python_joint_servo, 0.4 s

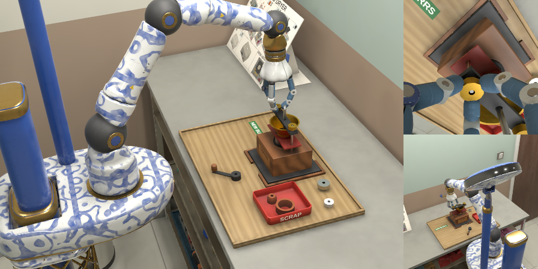R joints -19 32 -15 81 2 69 77, 571 56 186, 0 -11 -99, 32 -94 10, 19, tips 0 -17 145, 16 10 146, -14 10 147. Torso joints 574. Base. Camera -11 -1308 1115, 20 80 -57, 96 -28 -6
arm.servo_j([-0.339, 0.551, -0.262, 1.419, 0.029, 1.200, 1.343])
arm.gripper.move(0.019)
arm.move_thumb(0.000, -0.017, 0.145)
arm.move_index(0.016, 0.010, 0.146)
arm.move_middle(-0.014, 0.010, 0.147)
torso.move(0.574)
base.move(0.000, 0.000, 0.000)

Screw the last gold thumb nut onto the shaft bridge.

arm.servo_j([-0.471, 0.576, -0.459, 1.422, 0.140, 1.203, 2.182])
arm.gripper.move(0.004)
arm.move_thumb(-0.001, -0.008, 0.140)
arm.move_index(0.002, 0.000, 0.138)
arm.move_middle(0.002, 0.000, 0.137)
